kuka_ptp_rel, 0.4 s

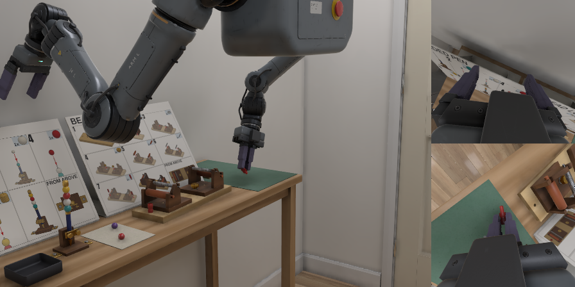R joints 58 67 -100 96 -46 12 -41, 341 -319 60, -12 46 -88, 43 82 38, 12. L joints 29 13 -11 104 6 -104 16, 614 291 344, 48 21 -85, 26 -96 -8, 94. Torso joints 625. Base. Camera -584 1007 464, 61 -77 -20, -79 -61 -2

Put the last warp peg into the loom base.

R: PTP_REL {A1 -0.33, A2 2.59, A3 -2.64, A4 4.30, A5 10.28, A6 -2.23, A7 -12.10}
R: GRIP(0.0)
